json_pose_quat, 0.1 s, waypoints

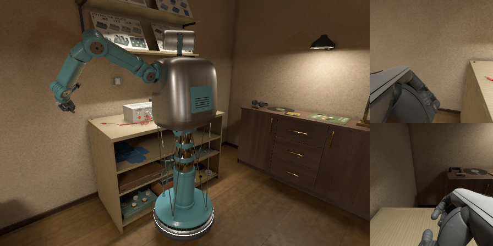R 533 -526 1028, 64 -19 -74, -29 -96 0, 13, tips 17 27 106, 18 67 108, 7 43 74. L 309 588 1024, 30 -51 -81, -86 -51 0, 0, tips 21 -44 80, 18 -48 125, 6 -44 75. Base. Camera -892 787 1276, 72 -63 -29, -66 -75 1
{"right": {"position": [0.533, -0.526, 1.028], "rotation": [0.051, 0.923, -0.139, 0.356], "gripper": 0.013, "thumb": [0.017, 0.027, 0.106], "index": [0.018, 0.067, 0.108], "middle": [0.007, 0.043, 0.074]}, "left": {"position": [0.309, 0.588, 1.024], "rotation": [0.155, 0.825, -0.472, 0.268], "gripper": 0.000, "thumb": [0.021, -0.044, 0.080], "index": [0.018, -0.048, 0.125], "middle": [0.006, -0.044, 0.075]}, "base": [0.000, 0.000, 0.000]}

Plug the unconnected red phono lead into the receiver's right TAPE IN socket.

{"right": {"position": [0.533, -0.527, 1.029], "rotation": [0.051, 0.922, -0.139, 0.357], "gripper": 0.012, "thumb": [0.017, 0.028, 0.106], "index": [0.018, 0.066, 0.108], "middle": [0.007, 0.044, 0.074]}, "left": {"position": [0.309, 0.587, 1.024], "rotation": [0.151, 0.826, -0.474, 0.266], "thumb": [0.021, -0.044, 0.081], "index": [0.017, -0.048, 0.124]}, "base": [-0.014, 0.013, 0.189]}
